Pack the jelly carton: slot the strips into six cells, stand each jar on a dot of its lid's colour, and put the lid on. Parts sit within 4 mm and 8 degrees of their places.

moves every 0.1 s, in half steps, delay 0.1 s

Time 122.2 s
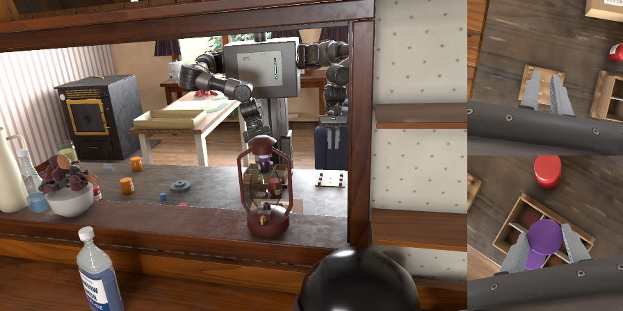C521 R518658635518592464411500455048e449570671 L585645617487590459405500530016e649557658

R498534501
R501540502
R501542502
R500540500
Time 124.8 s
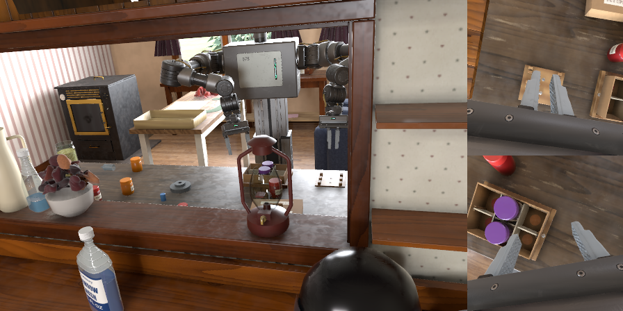C521 R491652647511591460404500473076e429565677 L585645616487590459405500530016e649557658

R388506552503524501500e416492548
R385504551501524502500e413492556
R387504551500524500500e419494558
R389504552500524500500
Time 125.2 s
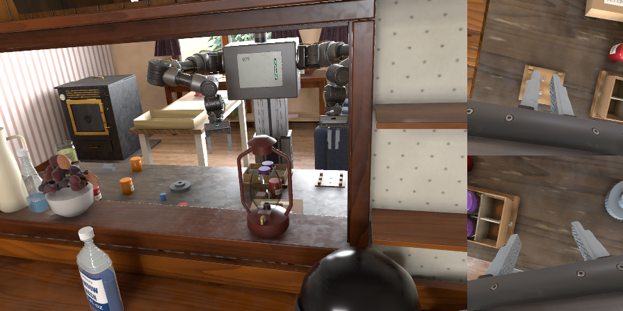C521 R469652657504591460401500489076e413564686 L586645617487590459405500530016e649557658

R388504552500524500500
R388504552500524500500
R388504552501526502500
R388504552501526502500
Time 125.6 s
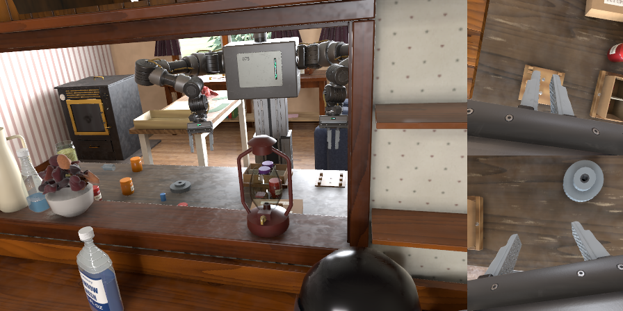C521 R448653667498591459400500505076e396565701 L585645617487590459405500530016e649557658

R388504552501524502500e428506609
R388504552500524500500e430508623
R386504553500524500500e438506631
R387502555500526500500
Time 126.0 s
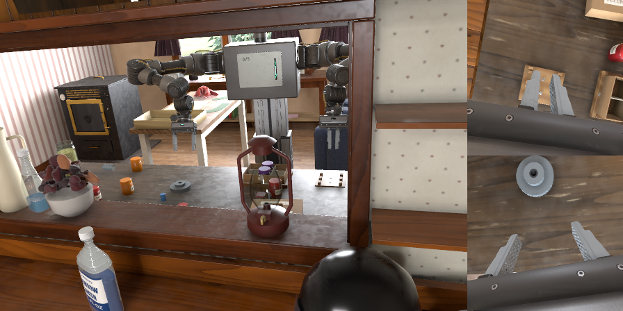C521 R427654677491591461402500521076e382566722 L585645616487590459405500530016e649557658

R388502552500526500500
R390504554500524500500
R388504552500524500500
R388502552500524500500
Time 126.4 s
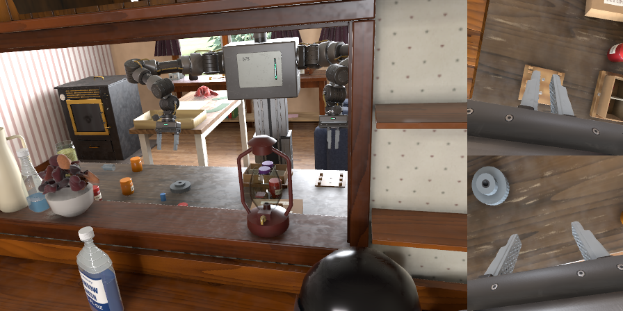C521 R405655687485591462407500537076e373569748 L585645617487590459405500530016e649557658

R388504552501524502500
R387504555501526502500
R388504554500526500500
R389508552500526500500
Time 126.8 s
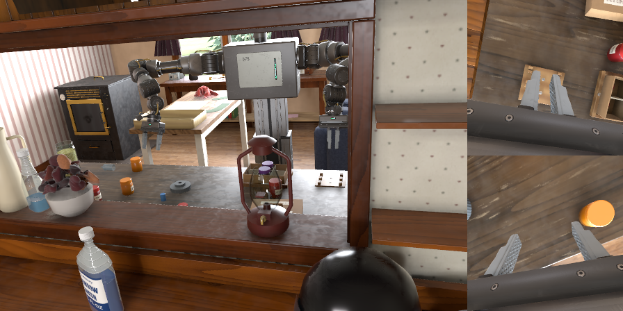C521 R383655697479592466414500552076e372572770 L585645617487590459405500530016e649557658

R397518548500522500500
R415532540501518502500
R448544526501512502500
R478540510
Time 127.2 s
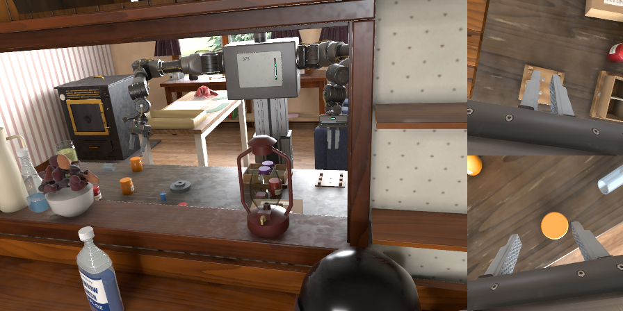C521 R365660706475592469422500563076e373574783 L585645617487590459405500530016e649557658

R495524502
hold
R503500501498500501500
hold
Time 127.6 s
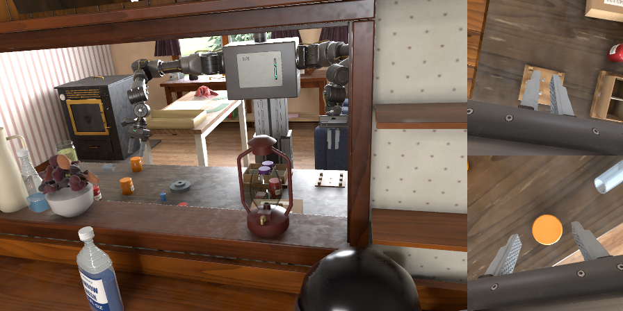C521 R364664706474592470423499564076e373574783 L585645616487590459405500530016e649557658

hold
R493514494
R486528489501500497500
R487538490
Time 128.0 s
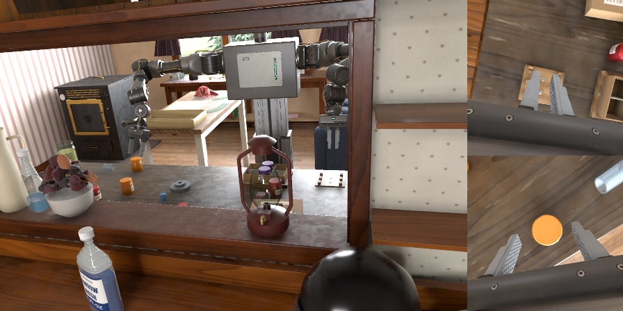C521 R363665706474591469423500564076e373574783 L585645617487590459405500530016e649557658

R494536496
R498524501
R501510502
hold
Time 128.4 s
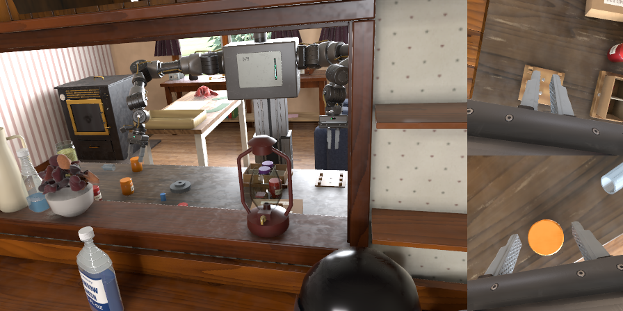C521 R362671705475592470423500564076e373575779 L585645616487590459405500530016e649557658

R501498502498500501460
hold
R500500500500500500500
hold
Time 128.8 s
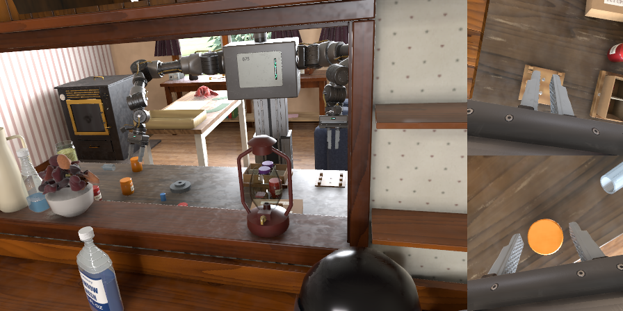C521 R362671705474592469423501564062e373575780 L585645617487590459405500530016e649557658

hold
hold
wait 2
R500470500
R502438499
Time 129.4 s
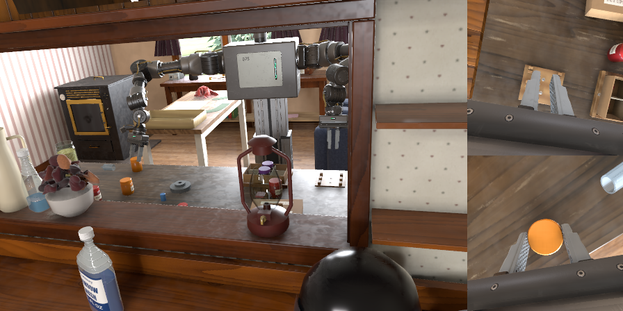C521 R362671705475592469423500564048e373575780 L585645617487590459405500530016e649557658

R513404494500498500500
R531392491500494500500
R559400480500486500500
R585420469500480500500
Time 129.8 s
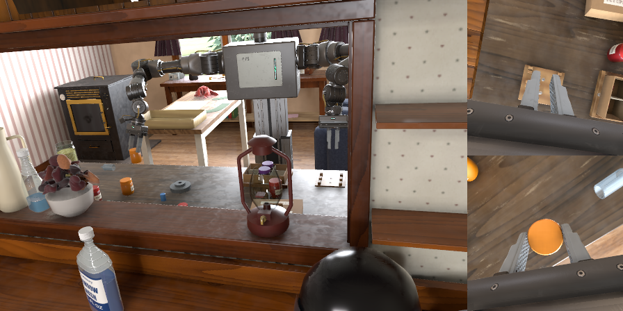C521 R364656704475592469422501563048e373574784 L585645617487590459405500530016e649557658

R606454459500476500500
R617480454500474500500
R624498453500472500500e491478412 Le501500502
R625502455500470500500
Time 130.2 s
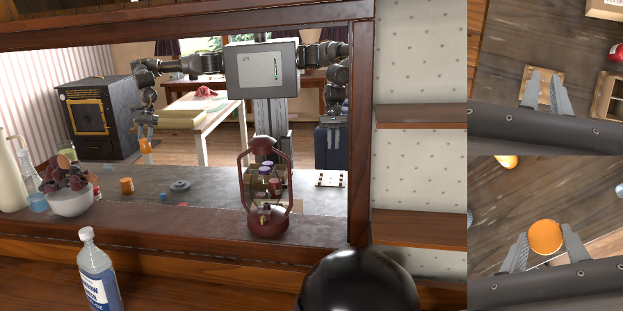C521 R382646698480592465414500551048e372572776 L585645617487590459405500530016e649557658

R623500456500472500500
R625502457502472499500
R625504455500472500500
R623504456500470500500
